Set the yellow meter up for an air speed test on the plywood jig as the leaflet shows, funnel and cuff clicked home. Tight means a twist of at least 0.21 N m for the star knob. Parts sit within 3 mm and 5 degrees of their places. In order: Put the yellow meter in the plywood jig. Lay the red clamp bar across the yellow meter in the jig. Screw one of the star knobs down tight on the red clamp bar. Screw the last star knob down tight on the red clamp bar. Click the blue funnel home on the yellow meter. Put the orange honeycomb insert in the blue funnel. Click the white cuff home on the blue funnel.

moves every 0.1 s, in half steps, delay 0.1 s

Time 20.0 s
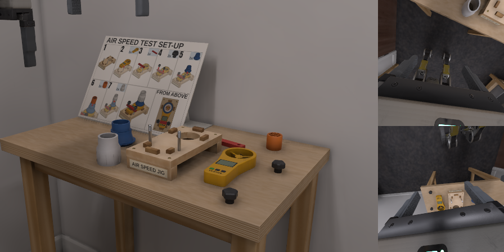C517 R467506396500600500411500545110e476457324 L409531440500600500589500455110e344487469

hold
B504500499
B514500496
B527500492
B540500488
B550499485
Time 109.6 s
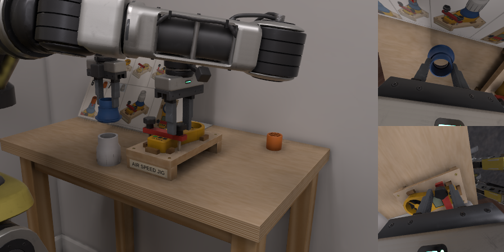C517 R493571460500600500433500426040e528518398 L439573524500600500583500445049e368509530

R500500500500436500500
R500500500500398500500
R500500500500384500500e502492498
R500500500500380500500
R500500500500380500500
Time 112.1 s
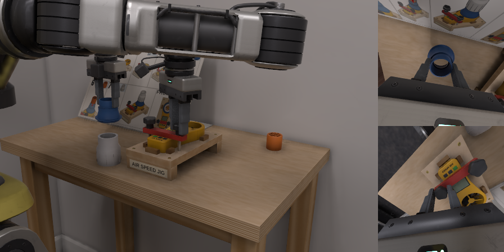C517 R492571460500600500449500586030e529514398 L439573524500600500583500445049e368509530

R500500500500518500500
R500500500500558500500
R500500500500592500500e500500500
R500500500500606500500
R500500500500608500500
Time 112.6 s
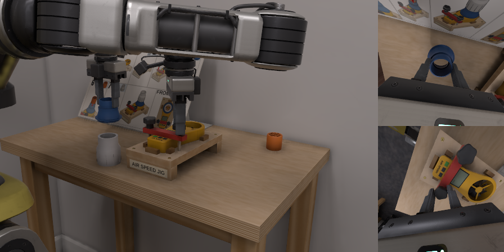C517 R492571460500600500494500600030e529514398 L439572524500600500583500445049e368509530

R500500498500608500500
R500500498500608500500e500496500
R500500498500608500500
R500500498500608500500
R500500498500610500500
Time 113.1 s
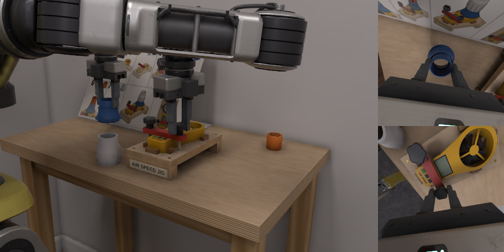C517 R492571460500600500580500559030e529514398 L439573524500600500583500445049e368509530

R500500498500604500500
R500500498500592500500
R500500498500580500500
R500500498500576500500
R500500498500576500500e500498500
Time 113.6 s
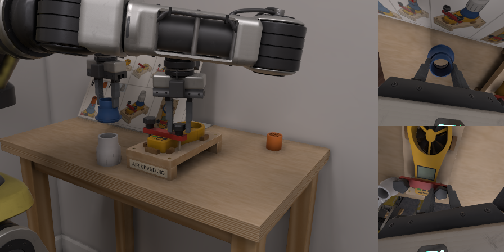C517 R493571460500600500598500478030e529516398 L439573524500600500583500445049e368509530

R500500498500576500500
R500500498500576500500
R498500498500578500500
R498500498500578500500
R498500498500580500500
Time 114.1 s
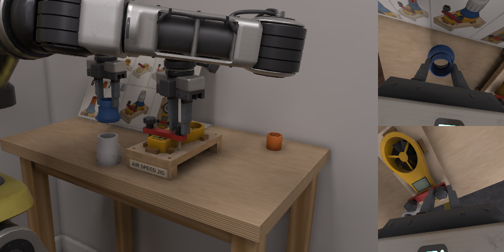C517 R492571460500600500562500421030e529516398 L439573524500600500583500445049e368509530

R500500500500568500500
R502500500500538500500
R502500500500516500500
hold
hold
